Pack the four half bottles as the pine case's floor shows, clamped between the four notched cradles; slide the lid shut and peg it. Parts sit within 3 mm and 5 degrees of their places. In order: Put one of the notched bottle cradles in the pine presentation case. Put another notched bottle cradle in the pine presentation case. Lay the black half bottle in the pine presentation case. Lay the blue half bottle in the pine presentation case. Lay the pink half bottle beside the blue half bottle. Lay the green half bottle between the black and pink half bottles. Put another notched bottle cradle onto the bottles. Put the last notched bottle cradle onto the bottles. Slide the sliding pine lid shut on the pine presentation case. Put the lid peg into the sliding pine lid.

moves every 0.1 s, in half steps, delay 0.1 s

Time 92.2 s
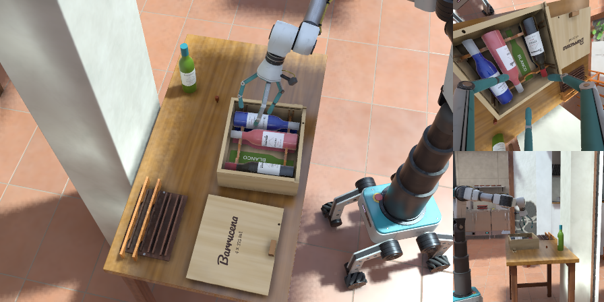C558 R510852506468587464414457472099t500444699i548528699m452528700e590783606

R460502543456558519500
R460506543457556517500
R460510543459552516500
R460512543458548514500
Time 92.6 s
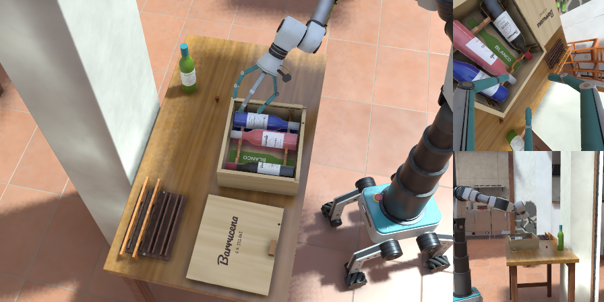C558 R502852513447573458417446513099t500444699i548528699m452528700e600789613

R461516545460546514500
R461520547460546514500
R460524550460546514500
R457528555460544514500
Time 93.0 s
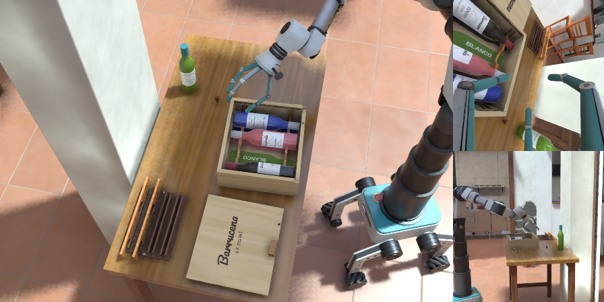C558 R493854520431560460428447545099t500444699i548528699m452528700e607799614

R454534562458546514500
R449540574456546513500
R447550586452548514500e562620458
R443556600452548514500e567634437
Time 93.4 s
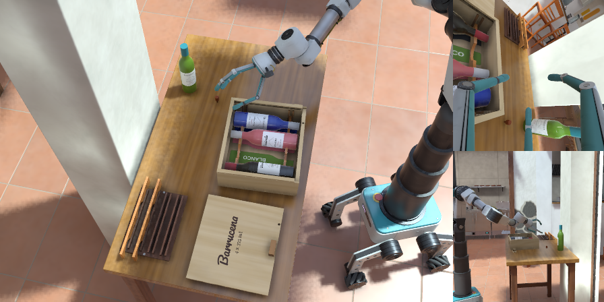C558 R484858531418546466446458573099t500444699i548528699m452528700e615814611

R445564610451546512500
R447568617453542512500
R454570619458538512500
R460568617463532510500
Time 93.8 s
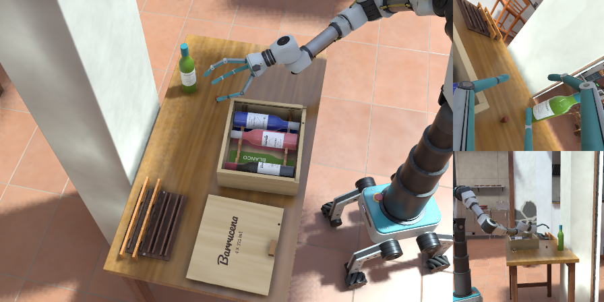C558 R473867549408532477469478592099t500444699i548528699m452528700e625836596

R468564610467526509500
R472556603474520509500
R477548588477516508500
R482536572481512506500
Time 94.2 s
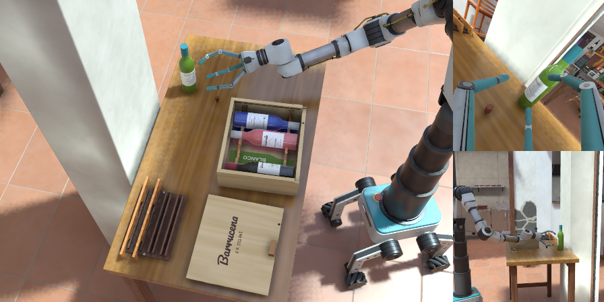C558 R467877568404524484482494598099t500444699i548528699m452528700e626847581

R489524548487510505500
R495510527
hold
hold
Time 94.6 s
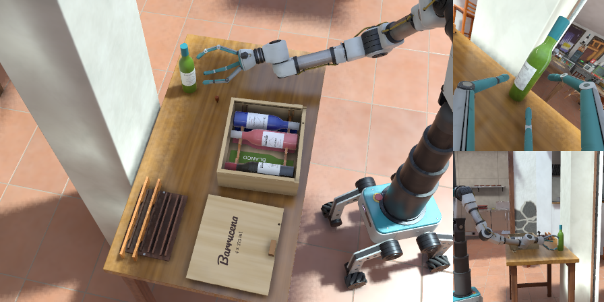C558 R465881576403521487487501599099t500444699i548528699m452528700e624848576

hold
hold
R490498497
R477500495
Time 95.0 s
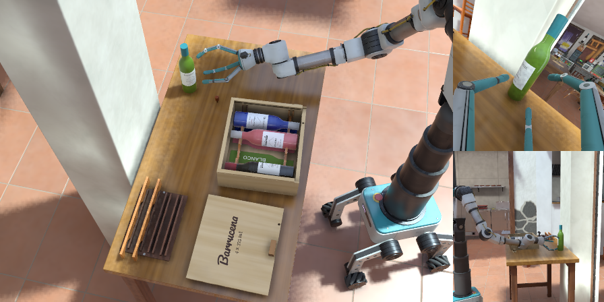C558 R465882576403521488487501599099t500444699i548528699m452528700e624848575

R461502490
R450504490
R447506488
R450506490502500499500
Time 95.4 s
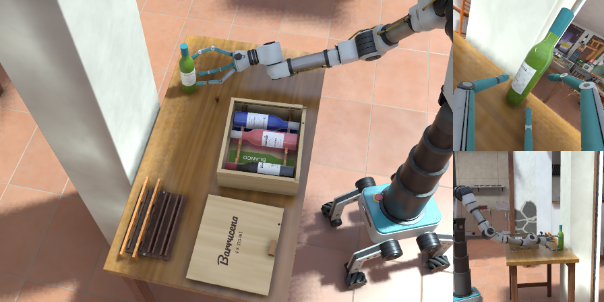C558 R457883575403521488487501599099t500444699i548528699m452528700e615846571

R461504492
R473502495
R485500494
hold
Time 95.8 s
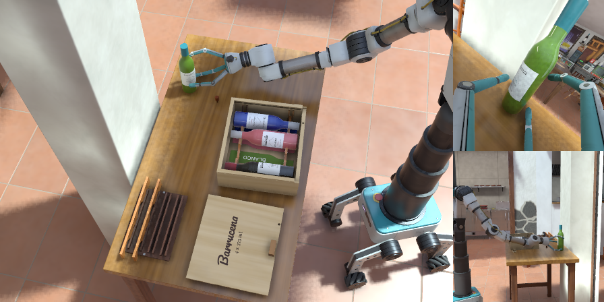C558 R451884574403521488487500599099t500444699i548528699m452528700e608843567

hold
Rt500503500i497498500m502499500
Rt500505500i496497500m504498500
Rt500505500i496497500
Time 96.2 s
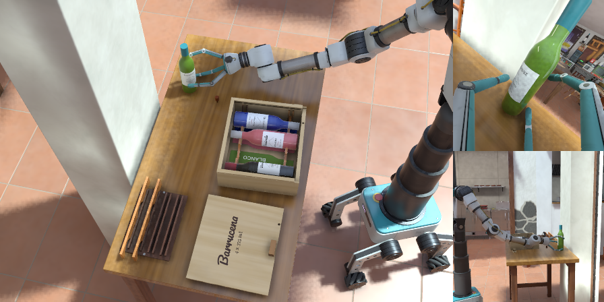C558 R451884574403521488487500599094t500447699i546527699m454527700e607843566

Rt500505500i496497500m504498500
Rt500505500i496498500m504497500
Rt500505500i495498500m504497500
Rt500505500i496498500m504497500
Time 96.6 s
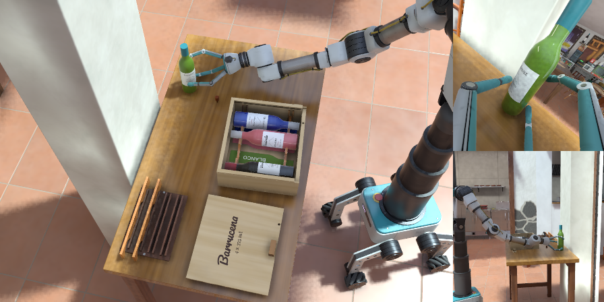C558 R451884574403521488487500599082t500453699i541524699m459524700e607843566

Rt500505500i496497500m504498500
Rt500501500i496497500m505498500
Rt500499500i500499500m505498500
Rt500512498i486491498m514491497
Rt500527495i470482493m527483493
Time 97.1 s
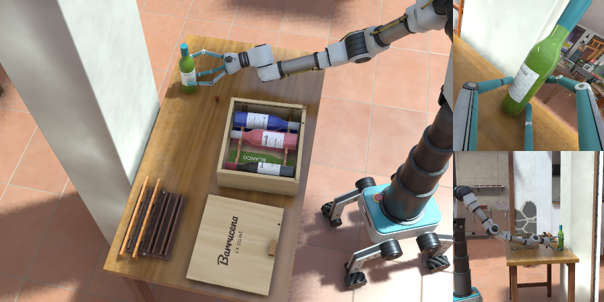C558 R451884574403521488487500599075t500454700i538522699m464522700e607843566

Rt500538490i459475486m537476487
Rt500538490i469475488m529476489
Rt500544488i477471489m521472491
Rt500540490i487470492m512470493
